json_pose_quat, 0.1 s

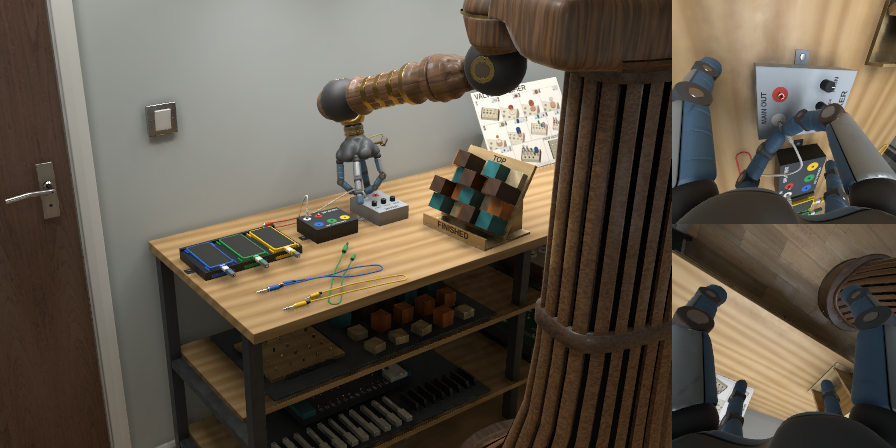R 411 -497 283, 0 0 -100, 0 100 0, 195, tips 0 -110 179, 109 0 179, 0 109 179, -109 0 179. L 753 235 59, -27 -6 -96, -46 -87 18, 3, tips 0 10 162, 115 0 177, -1 -12 163, -121 0 176. Base. Camera -1332 1165 938, 85 -34 -39, -38 -93 -1
{"right": {"position": [0.411, -0.497, 0.283], "rotation": [0.001, 0.000, -1.000, 0.000], "gripper": 0.195, "thumb": [0.000, -0.110, 0.179], "index": [0.109, 0.000, 0.179], "middle": [0.000, 0.109, 0.179], "ring": [-0.109, 0.000, 0.179]}, "left": {"position": [0.753, 0.235, 0.059], "rotation": [0.063, 0.959, -0.246, -0.125], "gripper": 0.003, "thumb": [0.000, 0.010, 0.162], "index": [0.115, 0.000, 0.177], "middle": [-0.001, -0.012, 0.163], "ring": [-0.121, 0.000, 0.176]}, "base": [0.000, 0.000, 0.000]}

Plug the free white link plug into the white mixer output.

{"left": {"position": [0.754, 0.235, 0.058], "rotation": [0.018, 0.958, -0.243, -0.151], "gripper": 0.000, "thumb": [0.000, -0.004, 0.150], "middle": [0.000, 0.009, 0.145], "ring": [-0.121, 0.000, 0.175]}}
